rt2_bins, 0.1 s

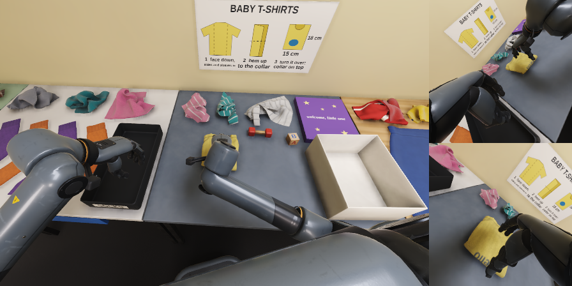R 490 -125 90, 10 -5 -99, 95 -30 11, 81, tips 17 0 125, 28 96 125, 6 98 125, -17 95 121. L 439 146 201, 0 -1 -100, -74 67 0, 36, tips 16 -20 124, 26 -72 125, 6 -73 125, -15 -73 121. Base. Head -14 53. Camera 122 -18 663, 59 -15 -79, -25 -97 0

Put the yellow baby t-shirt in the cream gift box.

0 127 128 121 128 127 123 61 128 132 128 127 124 127 128 126 127 129 123 129 128 128 128 128 128 128 160 128 128 128 128 128 128 128 128 128 128 128 128 128 128 128 128 128
